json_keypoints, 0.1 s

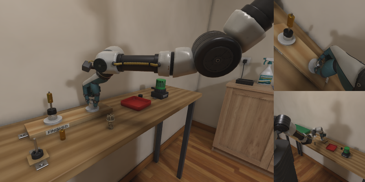R 573 -461 850, 0 0 -100, 89 -46 0, 11, tips 14 29 125, 15 65 126, 6 44 70, -10 42 62, -21 41 56. Base. Camera 358 55 1068, 5 -96 -28, -100 -6 4
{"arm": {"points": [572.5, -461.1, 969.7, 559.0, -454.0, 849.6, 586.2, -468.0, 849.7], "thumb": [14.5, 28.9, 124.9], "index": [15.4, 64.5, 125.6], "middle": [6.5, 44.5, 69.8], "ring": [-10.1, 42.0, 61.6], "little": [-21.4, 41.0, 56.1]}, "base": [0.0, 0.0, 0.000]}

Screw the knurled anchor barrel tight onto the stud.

{"arm": {"points": [572.6, -460.3, 970.3, 556.6, -451.8, 850.3, 588.9, -468.4, 850.3], "thumb": [13.9, 25.0, 123.9], "index": [15.5, 69.7, 125.0], "middle": [6.5, 44.4, 69.0], "ring": [-10.2, 41.9, 61.6], "little": [-21.4, 41.0, 55.8]}, "base": [0.0, 0.1, 0.000]}
